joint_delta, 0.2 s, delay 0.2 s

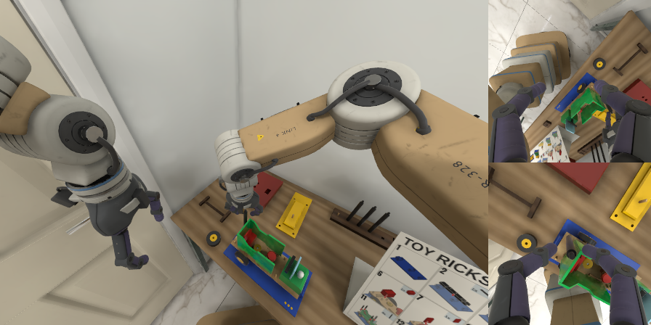R joints 108 -10 -118 89 -66 6 -66, 397 -49 934, 21 -9 -97, -26 -96 3, 33, tips 0 -25 146, 0 25 146. L joints 131 22 -97 130 -71 33 16, 270 153 1096, 0 -1 -100, 100 -8 1, 65, tips 0 42 146, 0 -40 147. Torso joints 535. Base. Head -7 41. Camera 103 -9 1412, 75 -9 -66, -12 -99 0

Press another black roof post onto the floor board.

R548546535543466538528501t500500500 L500500500500500500500501t500500500i500500500 E500500
